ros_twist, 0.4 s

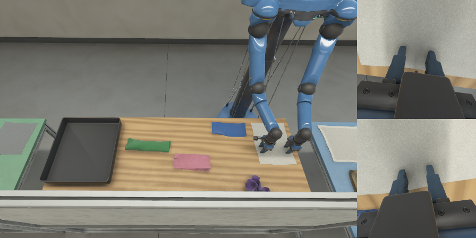R 593 -90 15, 0 1 -100, 100 0 0, 35. L 594 88 15, 0 0 -100, -100 0 0, 37. Base. Camera 1162 -681 1278, -54 0 -84, -1 100 1

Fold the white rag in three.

right_twist: {linear: {x: 0.000, y: 0.000, z: -0.011}, angular: {x: 0.00, y: 0.00, z: 0.00}}
right_gripper: {position: 0.035}
left_twist: {linear: {x: -0.001, y: 0.000, z: -0.006}, angular: {x: 0.00, y: 0.00, z: 0.00}}
left_gripper: {position: 0.037}
cmd_vel: {linear: {x: 0.000, y: 0.000}, angular: {z: 0.000}}
